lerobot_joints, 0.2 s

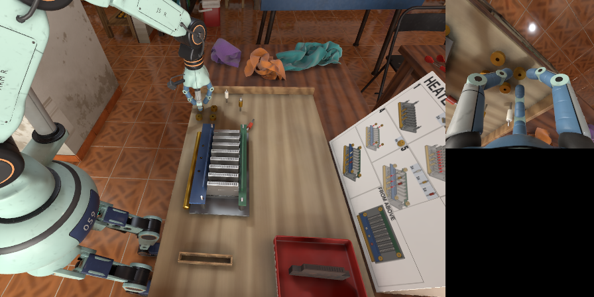R joints -46 31 93 -10 50 -48, 353 386 50, 0 0 -100, -17 99 0, 29, tips 0 -23 146, 19 11 146, -19 11 147. Torso joints 217. Base. Camera 488 -250 566, -6 63 -77, 100 5 -3
{"j1.pos": -46.3, "j2.pos": 31.0, "j3.pos": 92.6, "j4.pos": -9.8, "j5.pos": 49.7, "j6.pos": -47.5, "grip.pos": 20, "thumb_x.pos": 0.0, "thumb_y.pos": -23.0, "thumb_z.pos": 146.4, "index_x.pos": 19.0, "index_y.pos": 11.1, "index_z.pos": 146.1, "middle_x.pos": -19.3, "middle_y.pos": 11.3, "middle_z.pos": 146.7, "t1.pos": 217.5, "forward.pos": 0.0, "left.pos": 0.0, "turn_left.pos": 0.0}

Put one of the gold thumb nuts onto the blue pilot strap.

{"j1.pos": -46.2, "j2.pos": 32.0, "j3.pos": 93.1, "j4.pos": -10.0, "j5.pos": 48.2, "j6.pos": -47.3, "grip.pos": 21, "thumb_x.pos": 0.0, "thumb_y.pos": -23.7, "thumb_z.pos": 146.3, "index_x.pos": 20.0, "index_y.pos": 11.6, "index_z.pos": 146.1, "middle_x.pos": -20.3, "middle_y.pos": 11.7, "middle_z.pos": 146.7, "t1.pos": 217.5, "forward.pos": 0.0, "left.pos": 0.1, "turn_left.pos": 0.0}
